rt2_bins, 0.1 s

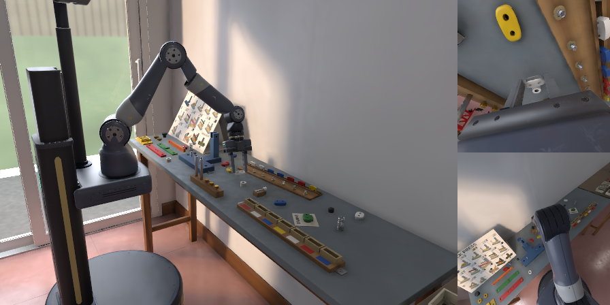R 477 -247 45, -8 -32 -95, 97 -23 0, 42. Base. Camera -294 -1332 570, 52 79 -32, 84 -55 2

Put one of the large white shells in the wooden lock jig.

0 122 111 131 148 122 108 162 128 128 128
